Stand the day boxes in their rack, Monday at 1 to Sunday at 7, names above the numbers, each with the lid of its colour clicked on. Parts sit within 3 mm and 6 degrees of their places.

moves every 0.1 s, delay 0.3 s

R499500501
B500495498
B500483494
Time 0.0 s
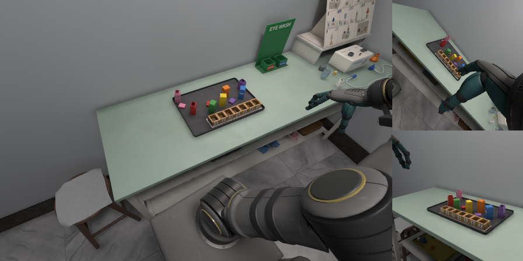C553 R585591335500600500448500585081t513490603i518589604m503590605e541551265

B501467488
B501453482
B501445479
B500443478
B500447480
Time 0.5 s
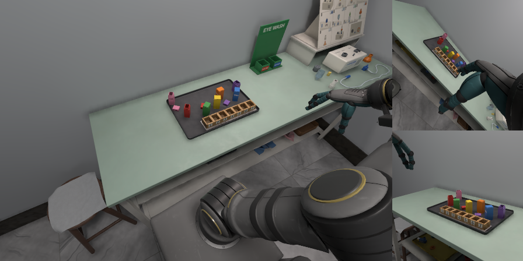C553 R585590335500600500448500585081t513490603i518589604m503590605e540551265

B501457484
B501473490
hold
hold
hold
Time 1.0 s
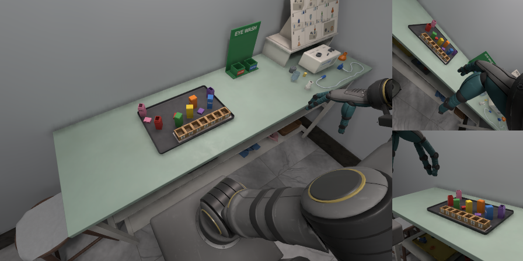C553 R585591335500600500448500585081t513490603i518589604m503590605e539551264

hold
hold
hold
R493500507500501500500t500501500i500499500m500499500
R486500516500503500500t500506501i500494501m500493500
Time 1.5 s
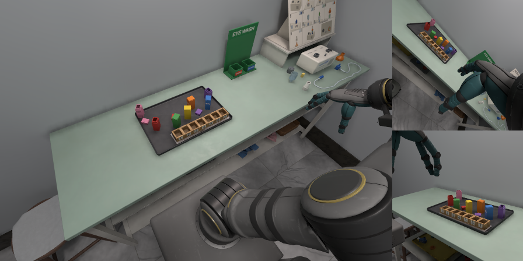C553 R585591335500600500448500585081t513490603i518589604m503590605e541551265

R472500531500507500500t500511501i500489501m500488500
R461499544500510500500t500515501i500486501m500488500
R450500555500513500500t500513500i500488500m500488500
R445501560500514500500t500511500i500489500m500488500
R442506563500514500500t500504500i500498500m500497500
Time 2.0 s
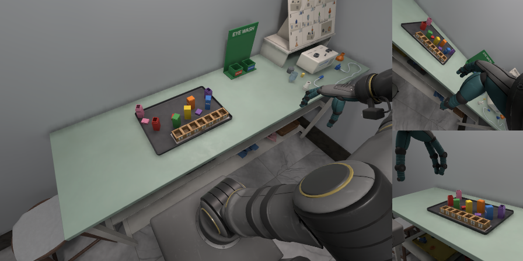C553 R579591342500600500452500588070t513498605i518580606m503581605e538549267

R441514564500514500500t501515498i500491499m500494499
R440530565501515500500t500503500i500497500m500497500
R440545566501515500500t500510499i500493499m500495499
R440557565501515500500t499496500i500501500m500499500
R440563565501515500500t500496500i500502500
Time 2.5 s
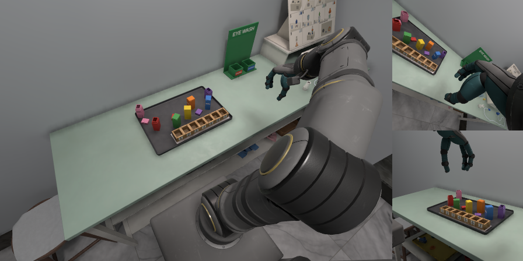C553 R556593367500600499471501596040t513515604i518566605m503569605e528545274

R441566565501515500500
R441566564501515500500
R444565562501514500500
R448562556501513500500
R459550544502510500500
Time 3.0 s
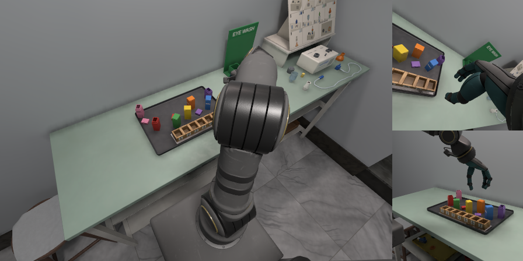C553 R531618394500600499493501600041t513513604i518566605m503567605e515544295

R471536531502507500500
R484519517
hold
hold
hold
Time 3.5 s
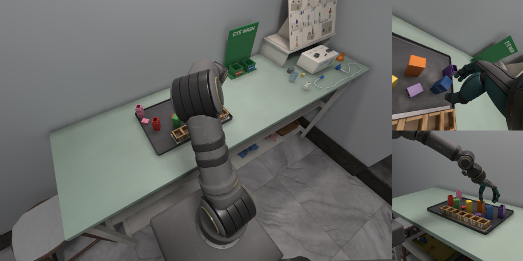C553 R513640413500600499509501600042t513512604i518567605m503567605e498557318

hold
hold
hold
R500499501
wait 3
R500501502499500500500
R500503504
R500508504
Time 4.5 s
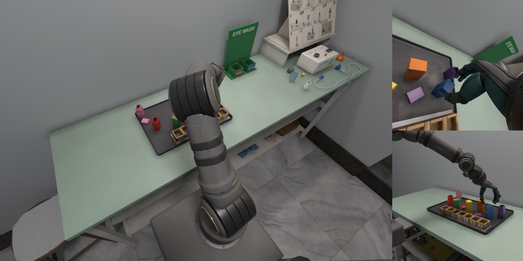C553 R512641415500600500509500600042t513512604i518567605m503567605e497559320

R500513503
R500516501
R500515500
R500511500
R501505500
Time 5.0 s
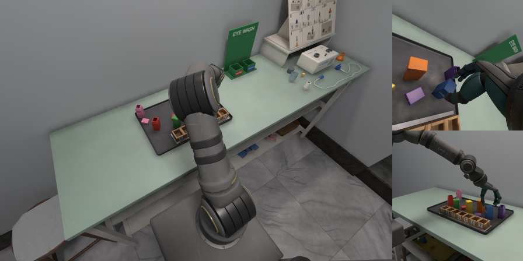C553 R512644416500600499509501600042t513512604i518567605m503567605e497560322

hold
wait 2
R500501500t500505500i500495500m500495500
Ri500490500m500490500
Rt500505500i500495500m500496500
R500499500t500504500i500495500m500496500
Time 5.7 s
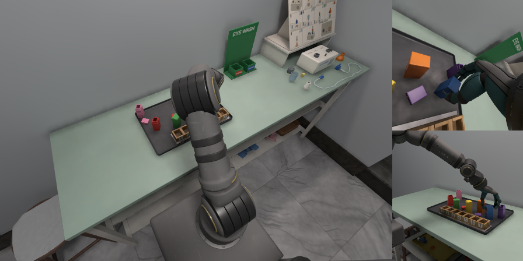C553 R512647416500600499509501600042t513512604i518567605m503567605e497561324

Rt500499500i500499500m500501500
Rt500504500i500496499m500498500
R499491498500498500500t500510498i500493498m500497499
R498480493500496500500t501514497i500492498m500496499e500490488
R495468481500489500500
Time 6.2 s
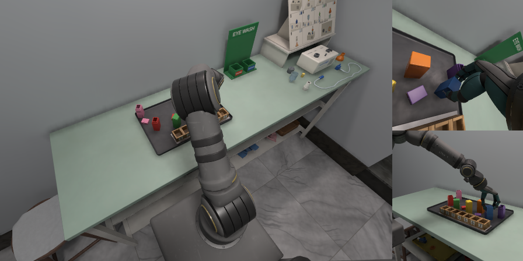C553 R512648416500600499509501600031t513516604i518559605m503560605e497561324

R491463469500481500500i499491498m500495499
R487471455500473500500
R485483447500468500500
R484494444500467500500
R485499448500468500500
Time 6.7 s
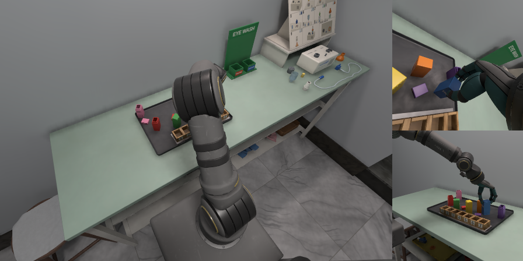C553 R511639411500600500499500600028t513518604i518558605m503559605e500555317

R488503459499475500500
R491507472499482500500
R495507485499490500500
hold
hold
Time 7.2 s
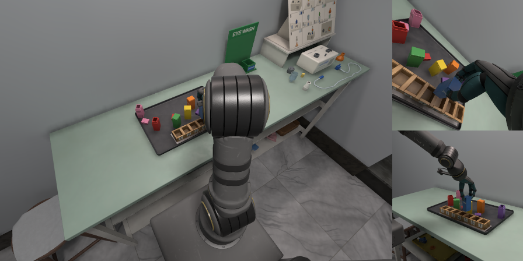C553 R504635389501600501456500590028t513518604i517558605m503558605e512546301

hold
hold
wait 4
R500504501501500499500
R499508501501500498500
R499515501
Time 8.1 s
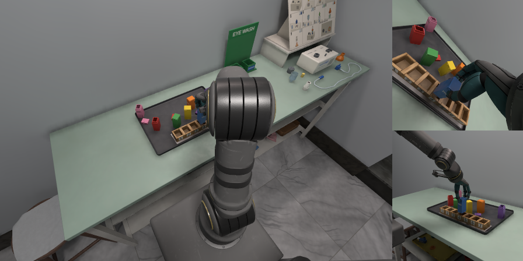C553 R503637385501600500448500585028t513518604i517558605m503558605e513546300

R499519500
R500520500
R501516500
R500510500
hold
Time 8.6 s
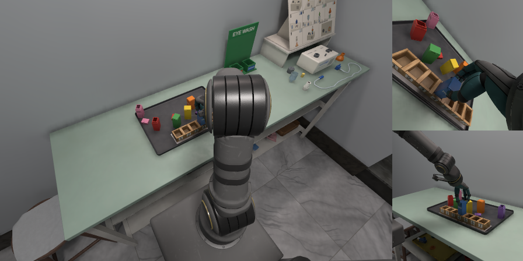C553 R503642385502600501448501585028t513518604i517558605m503558605e512546302

hold
hold
R500501501t500510498i500494499m500497499
R500502501t500503500i500498500m500499500
Rt500499500i500501500m500501500
Rt500499500i500501500m500501500
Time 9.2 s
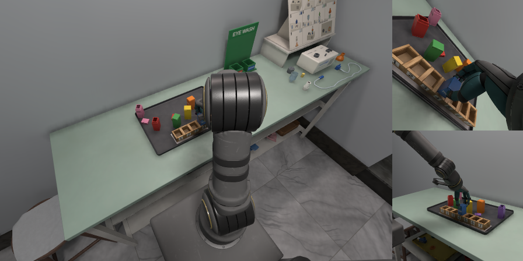C553 R503645385502600501448501585028t513518604i517558605m503558605e512547305

Rt500498500i500502500m500502500
R500497500t500498500i500502500m500503500
R500489501t500497500i500503500m500503500
R497483501499501500500t500499500i500503500m500504500
R488483504495503502500i500503500
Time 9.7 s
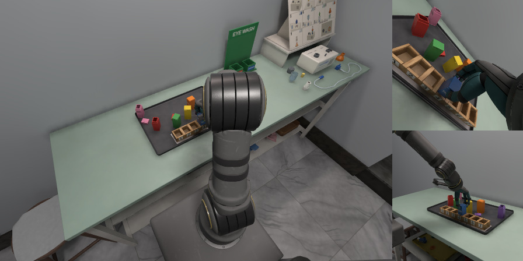C553 R503646385502600501448501585032t513515604i517560605m503560605e511547305

R477486506491507504500
R461492510486513505500
R448497513483518504500i500501500
R438499515484521503500e461514516
R433500515487522501500
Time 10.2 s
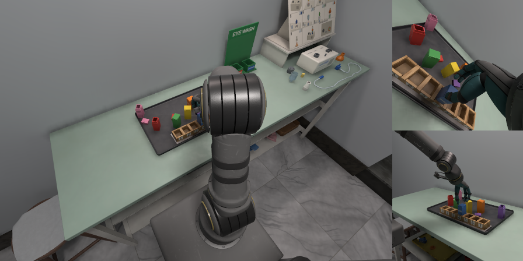C553 R498640386499600494452505588038t513514604i517564605m503565605e511547303

R431500514492523499500
R430501513497523497500
R430506513503524495500
R430514512508523493500
R434526510513522492500
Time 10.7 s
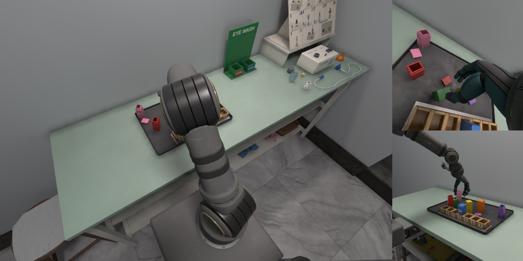C553 R471640391493597476480522595038t513514604i517564605m503565605e495552309

R440535509516520492500
R454535506515515494500
R469527504512510496500
R485516503508505498500
R494507502
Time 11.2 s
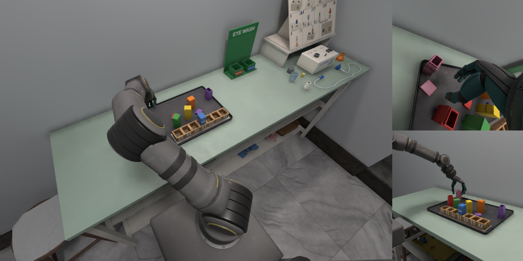C553 R444649396498600491513509599038t513514604i517565605m503565605e470568306

hold
hold
hold
hold
hold
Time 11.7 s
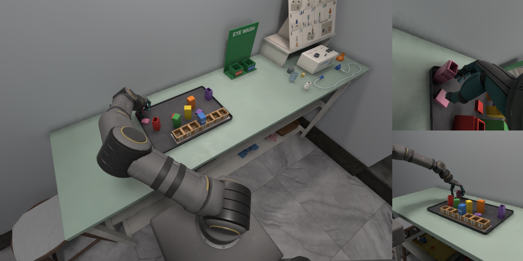C553 R438654398500600500520500598038t513514604i517565605m503565605e461580302

R502499501
R503499501
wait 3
R500505499499501500500
R500510498
R501513498
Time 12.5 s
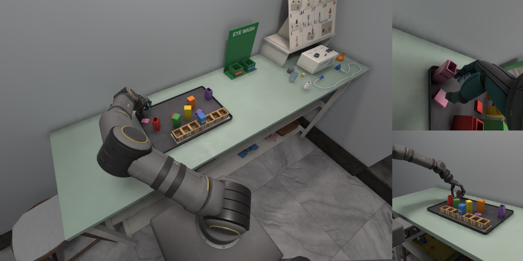C553 R438654398500600500520500598038t513514604i517565605m503565605e461579302

R501511500
R502507501
hold
R504502501
R506502502
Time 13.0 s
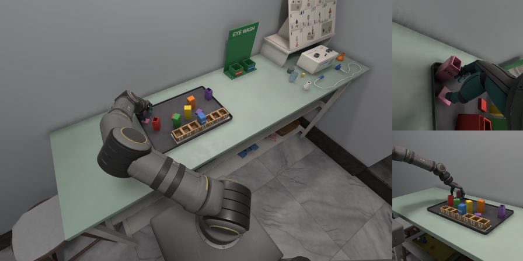C553 R438658397500600499520500598038t513514604i517565605m503565605e460581303

R509502504
R511501505500500500500
R509498504
R506494501
R501490495t498502500
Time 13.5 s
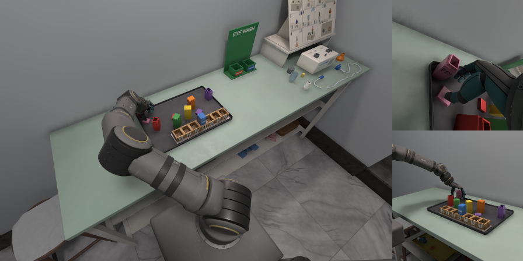C553 R440658398500600499520501598039t514513604i517565605m503565605e461580304

R497488489t499501500e498494486
R494490484
R494494483t501499500
R495497488
hold
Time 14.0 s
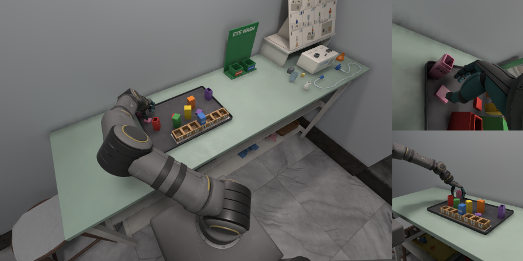C553 R441655396500600499521501598037t512515604i517565605m503565605e461578302

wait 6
R500500500
hold
hold
R501507501
R501514501
R501519501
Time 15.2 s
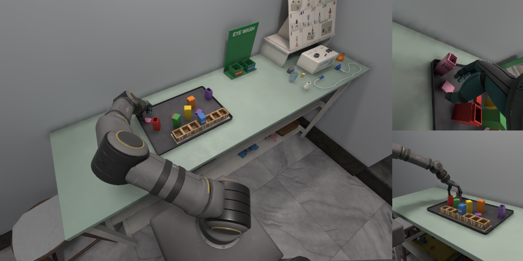C553 R439654392500600499521501598038t513514604i517565605m503565605e460577298

R501517501
R501511501
hold
R501501500
R501500500
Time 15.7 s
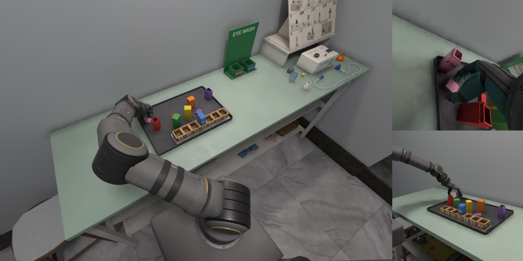C553 R439660392500600499520501598038t513514604i517565605m503565605e459580299

hold
Rt500503500i500497500m500497500
Rt500508500i500492500m500492500
R501501501t500504500i500496500m500497500
R501500500t500506499i500496499m500498499
Rt500501500i500498500m500498500
R500499500t500503500i500496500m500496500
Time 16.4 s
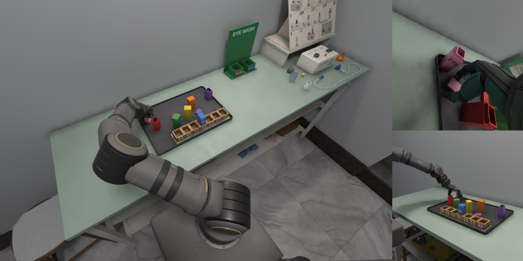C553 R440661393500600499521501598033t513516604i517561605m503562605e459580299

hold
R500491501t500499500i500498500
R501480501500499500500t500507499i500496499
R500461501500496500500t501516496i500491497m500497498
R499449502499492500500t502521494i500489496m500495498
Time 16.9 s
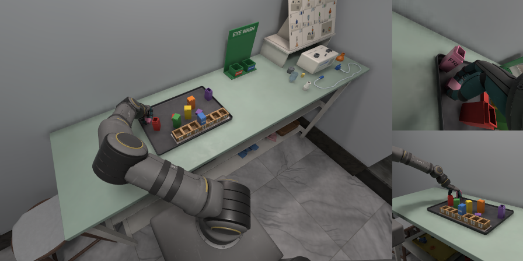C553 R439661392500600499520501598024t513520604i517557605m503557605e459580299

R497452503498482499500t502519494i500489496
R495466505497472498500t502519494i499487496m501493498
R493483507496462496500
R491492509495455495500
R490496509496451495500
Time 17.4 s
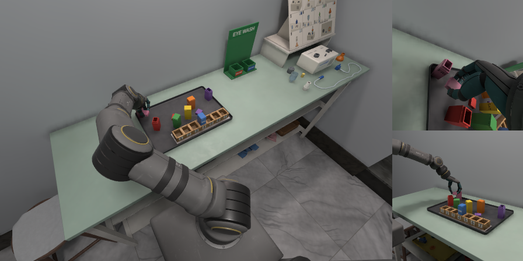C553 R439646393500600499512501599021t513523604i518556605m503557605e464572298

R489497509497450495500
R489498508498450495500
R489499508499450494500e521510535
R489500508500450494500e515517533
R489501507500450493500
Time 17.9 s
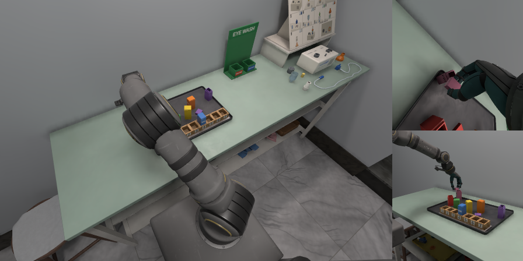C553 R435642396510599496451509587021t513522604i517556605m504556605e478563311

R490501507501452494500
R492501506502456495500
R494503505502466497500
R496505503502477498500
R498505502501488499500
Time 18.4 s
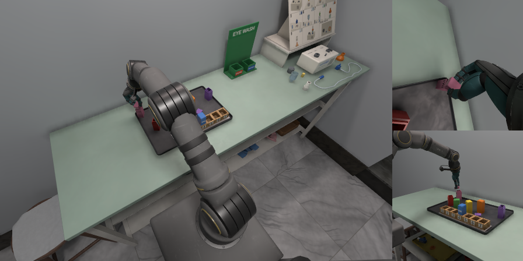C553 R431641399520598507407517532021t513522604i517556605m504556605e485570325

hold
hold
hold
R501499500500500500500
R501500500
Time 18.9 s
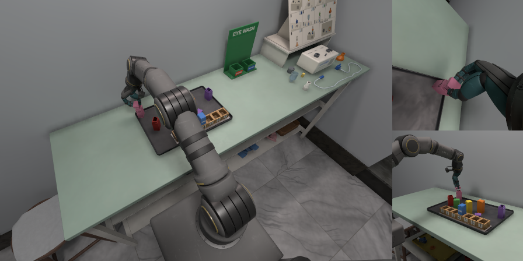C553 R429643401520597516402520499021t513522604i517556605m504556605e485577331

R500503500
R499506500500501499500
R499506500
R501503501
R503500503
R505500504499500501500
R505500505496500504500
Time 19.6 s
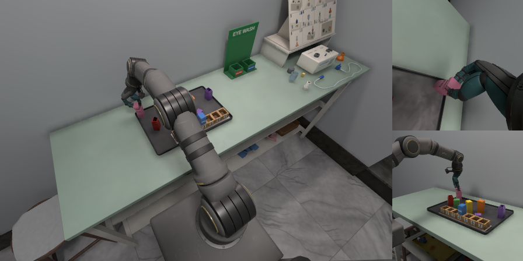C553 R429644401520597516402521500021t513522604i517556605m504556605e485578331

R505502505493500509500
R505503504490500512500
R505503504490500513500
R503505502490500511500
R502505501492500509500
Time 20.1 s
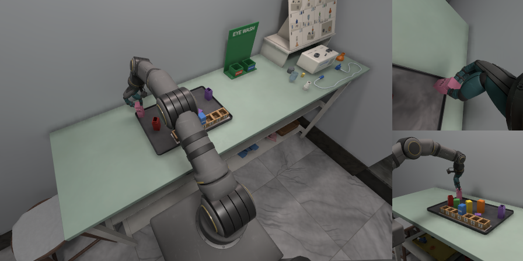C553 R430645402517598513401517499021t513522604i517556605m504556605e486579333

R501504500495500506500
hold
hold
hold
R500504500
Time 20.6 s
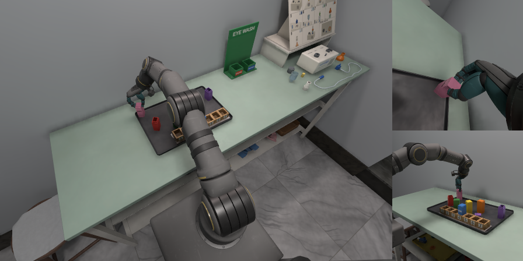C553 R430647403502600500400502498021t513522604i517555605m504556605e491584338

R500507500
R500509500
R500510500
hold
R500508500
R500503500
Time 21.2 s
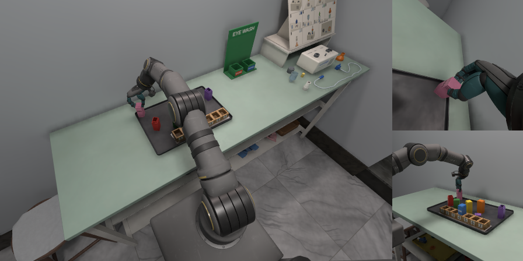C553 R430647403500600500400500498021t513522604i517555605m504556604e491585339

R501496499t503520494i500488497m499495499
R501489500
R500482500
R500478500
R500480500t501518494
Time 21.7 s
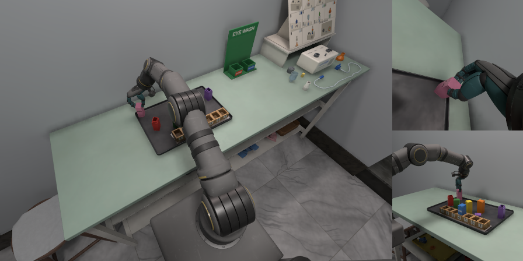C553 R430647403500600500400500498021t513522604i517555605m504556605e491585338

hold
R501494500
hold
Rt500517494i500488496
hold
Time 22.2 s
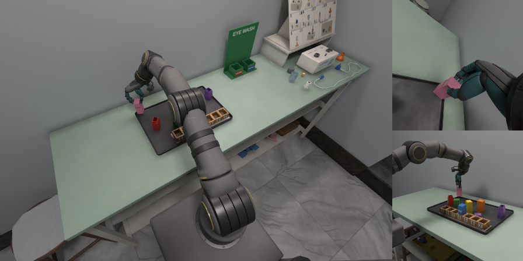C553 R430640403501600500400501498021t514523604i518556605m503556605e491583337

R500501500t500517495
R501508500499500502500m501494498
R501516501498500503500t502519494i499488496
R502520501
R501519501
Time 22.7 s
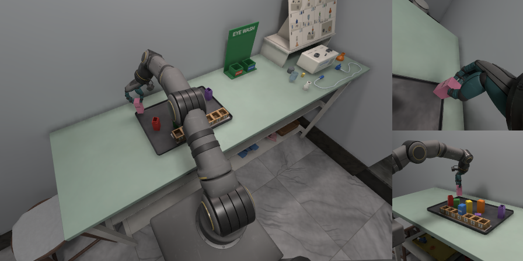C553 R430640403501600500400501498021t513522604i518556605m503556605e491582337

R501513500
hold
hold
hold
Rt502515496i500491498m500495499
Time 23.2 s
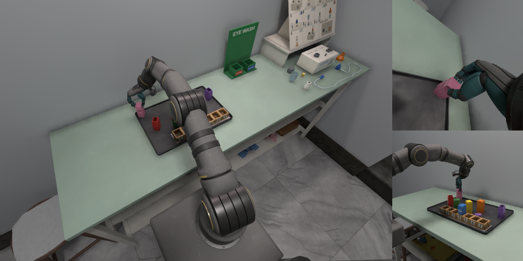C553 R431647403498600498400498498021t513522604i518556605m503556605e492585339

Rt500505499i500497499m500498499
Rt500499500i500501500m500501500
Rt500499500i500501500
Rt500498500i500502500m500502500
R500500500t500498500i500502500m500503500
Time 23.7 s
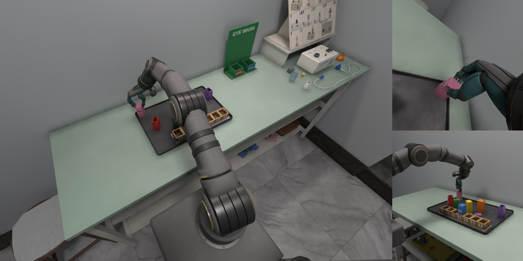C553 R431647403498600498400498498022t513522604i518556605m503557605e492585339

Rt500494500i500506500m500506500
Rt500492500i500508500m500508500
Rm500506500
hold
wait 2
R501498500
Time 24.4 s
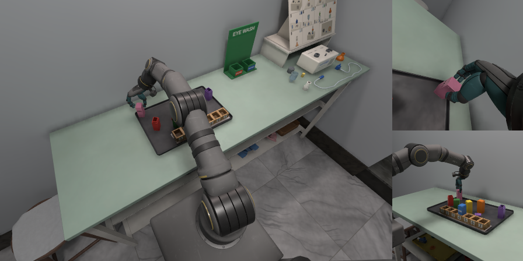C553 R431647403498600498400498498040t513513604i518565605m503566605e492585339

R503490499500498500500
R507481498500495500500
R517475494500488500500
R528476490500480500500
R539483485500471500500
R547491482500465500500
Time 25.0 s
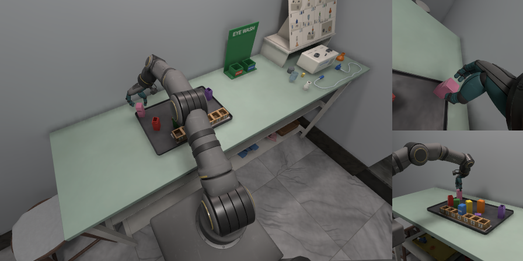C553 R432643402498600498400498495042t513512604i518566605m503567605e493584339

R551497480500462499500
R553500479500461499500
R554500479501461499500
R554500479501461500500
R551500480500462500500
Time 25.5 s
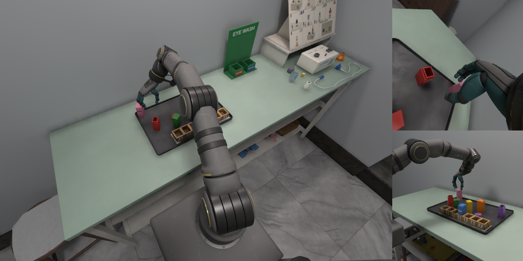C553 R449638396499600499412499452042t513512604i518566605m503567605e499582339

R546501482500465500500
R536504486500473499500
R526507490500481499500e501494497
R514506494
R506504497499495500500
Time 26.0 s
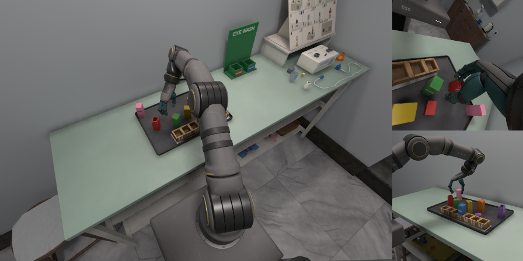C553 R470638388499600500450500413042t513512604i518566605m503567605e505578339

hold
hold
hold
R500508500501500499500
R501516500
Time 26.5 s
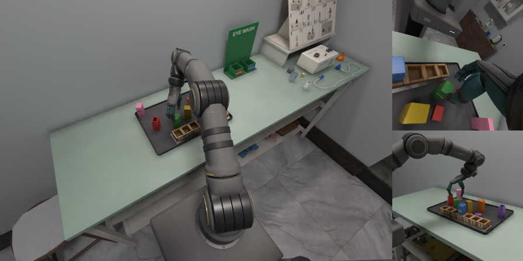C553 R475640386499600500461499408042t513512604i518566605m503567605e505576338

R501521500
R501519500
R500512500
R500506500
hold
hold
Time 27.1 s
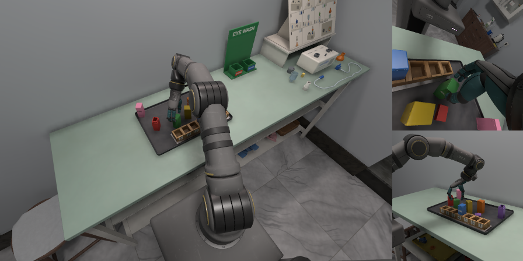C553 R476646386500600500461500408042t513512604i518566605m503567605e505578339

hold
R500500500t500504500i500497500m500497500
R500501500t500506500i500495500m500495500
R500500500i500495500m500495500
Rt500504500i500495500m500495500
Rt500504500i500495500m500495500
R500498500500501500500i500495500m500495500
